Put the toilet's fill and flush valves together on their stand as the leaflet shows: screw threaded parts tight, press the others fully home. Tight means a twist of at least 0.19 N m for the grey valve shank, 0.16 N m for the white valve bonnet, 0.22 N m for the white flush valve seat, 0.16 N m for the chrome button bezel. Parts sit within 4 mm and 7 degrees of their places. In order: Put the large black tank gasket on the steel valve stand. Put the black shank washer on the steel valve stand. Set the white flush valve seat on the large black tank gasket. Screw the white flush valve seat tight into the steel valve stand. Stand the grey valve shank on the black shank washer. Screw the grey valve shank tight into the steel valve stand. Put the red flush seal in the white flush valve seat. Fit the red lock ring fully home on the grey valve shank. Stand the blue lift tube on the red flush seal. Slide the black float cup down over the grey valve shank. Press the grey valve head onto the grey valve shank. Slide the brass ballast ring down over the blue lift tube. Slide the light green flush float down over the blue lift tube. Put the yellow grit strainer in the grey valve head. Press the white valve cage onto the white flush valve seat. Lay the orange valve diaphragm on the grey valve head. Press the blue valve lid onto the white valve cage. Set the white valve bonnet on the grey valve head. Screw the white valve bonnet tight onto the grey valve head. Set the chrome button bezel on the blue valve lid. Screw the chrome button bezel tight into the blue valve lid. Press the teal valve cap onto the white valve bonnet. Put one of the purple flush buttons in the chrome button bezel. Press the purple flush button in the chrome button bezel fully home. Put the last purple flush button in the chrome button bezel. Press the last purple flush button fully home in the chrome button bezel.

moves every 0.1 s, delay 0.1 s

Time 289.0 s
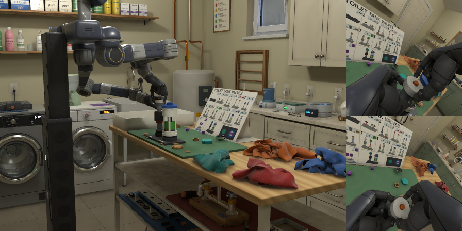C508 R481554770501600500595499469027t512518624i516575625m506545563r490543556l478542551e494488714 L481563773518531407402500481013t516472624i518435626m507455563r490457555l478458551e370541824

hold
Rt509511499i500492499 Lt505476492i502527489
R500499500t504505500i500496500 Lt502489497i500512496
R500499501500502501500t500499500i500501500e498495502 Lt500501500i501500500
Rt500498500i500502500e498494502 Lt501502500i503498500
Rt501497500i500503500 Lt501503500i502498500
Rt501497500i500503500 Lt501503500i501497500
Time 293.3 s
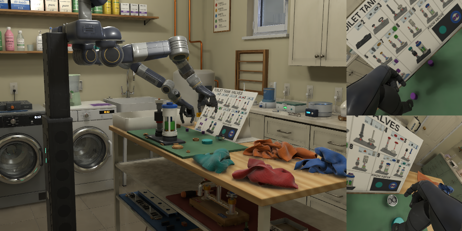C508 R549569756500600500599500489046t515505624i515589625m506544574r490540566l478539559e504487687 L522593818500600499404500471021t515479624i515428625m506457574r490460566l478461560e429500824

R533537492501496500500
R527540494501497499500
R516537496
R505531499500499499500
R500517500
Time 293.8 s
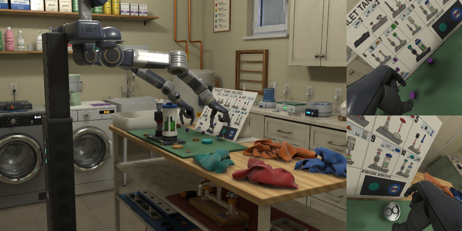C508 R563589753499600500600501494046t515505624i515589625m506544574r490540566l478539559e504503689 L522594818500600500404500471021t515479624i515428625m506457574r490460566l478461560e430501824

R498505500
hold
hold
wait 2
R499499500
R498499501
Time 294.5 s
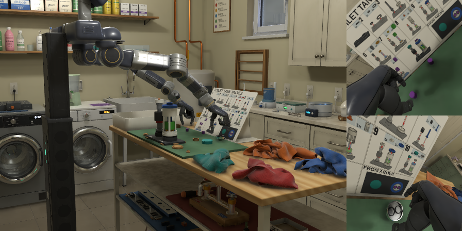C508 R563592753500600500600500495046t515505624i515589625m506544574r490540566l478539559e503507690 L521594818500600500404500471021t515479624i515428625m506457574r490460566l478461560e430501824

hold
hold
hold
R499512499t500505500i500495500e496507508
R499523499
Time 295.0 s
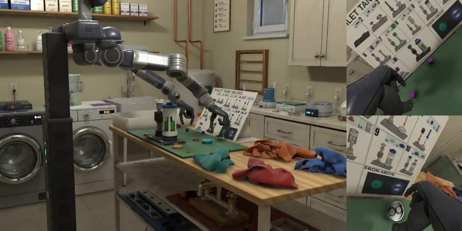C508 R563592754500600500600500495046t515505624i515589625m506544574r490540566l478539559e503507691 L521594818500600500404500471021t515479624i515428625m506457574r490460566l478461560e430501824

R499521500
R499512499t500503500i500496500
R499505499t500501500i500499500
Rt500503500i500496500r500500499
Rt499500500i500501500r499500500
